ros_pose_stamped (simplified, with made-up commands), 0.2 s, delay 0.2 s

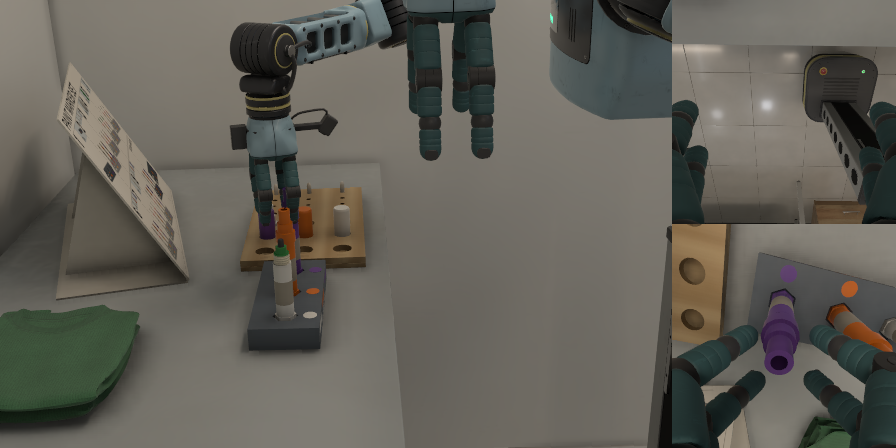R 480 -114 130, 0 0 -100, -23 97 0, 34, tips 19 -25 131, 19 25 131, -19 23 130, -19 -22 130. L 292 361 377, 0 0 -100, 0 -100 0, 112, tips 19 66 131, 19 -66 131, -19 -66 131, -19 66 131. Base. Camera 362 1048 560, 3 -93 -37, -100 -2 -4
right_pose: {position: {x: 0.4805, y: -0.1138, z: 0.1295}, orientation: {x: 0.114, y: -0.993, z: 0.000, w: 0.001}}
right_gripper: {position: 0.0340}
right_thumb: {thumb_x: 0.0186, thumb_y: -0.0250, thumb_z: 0.1314}
right_index: {index_x: 0.0186, index_y: 0.0251, index_z: 0.1310}
right_middle: {middle_x: -0.0186, middle_y: 0.0225, middle_z: 0.1304}
right_ring: {ring_x: -0.0186, ring_y: -0.0220, ring_z: 0.1302}
left_pose: {position: {x: 0.2925, y: 0.3613, z: 0.3768}, orientation: {x: 1.000, y: 0.000, z: -0.001, w: 0.000}}
left_gripper: {position: 0.1117}
left_thumb: {thumb_x: 0.0186, thumb_y: 0.0661, thumb_z: 0.1310}
left_index: {index_x: 0.0186, index_y: -0.0661, index_z: 0.1310}
left_middle: {middle_x: -0.0186, middle_y: -0.0661, middle_z: 0.1310}
left_ring: {ring_x: -0.0186, ring_y: 0.0661, ring_z: 0.1310}
base: {forward: 0.0000, left: 0.0000, turn_left: 0.000}

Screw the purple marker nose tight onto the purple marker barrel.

right_pose: {position: {x: 0.4719, y: -0.1028, z: 0.1487}, orientation: {x: 0.478, y: -0.878, z: 0.001, w: 0.002}}
right_gripper: {position: 0.0325}
right_thumb: {thumb_x: 0.0186, thumb_y: -0.0248, thumb_z: 0.1315}
right_index: {index_x: 0.0186, index_y: 0.0251, index_z: 0.1312}
right_middle: {middle_x: -0.0186, middle_y: 0.0239, middle_z: 0.1306}
right_ring: {ring_x: -0.0186, ring_y: -0.0246, ring_z: 0.1309}
left_pose: {position: {x: 0.2925, y: 0.3611, z: 0.3768}, orientation: {x: 1.000, y: 0.000, z: -0.001, w: 0.000}}
